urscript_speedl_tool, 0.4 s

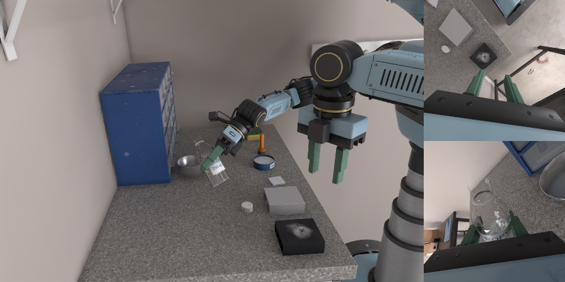R -40 436 783, -67 54 -51, -11 61 79, 54. L 204 322 538, 1 100 0, 61 0 -79, 43. Camera 523, -2 42 91, 100 5 0

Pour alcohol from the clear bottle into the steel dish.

speedl(in_tool([-0.116, -0.206, 0.050, 0.28, 0.13, -0.97]), a=5) # right
rq_move(153) # right
speedl(in_tool([0.000, 0.000, 0.000, 0.00, 0.00, 0.00]), a=5) # left
rq_move(155) # left
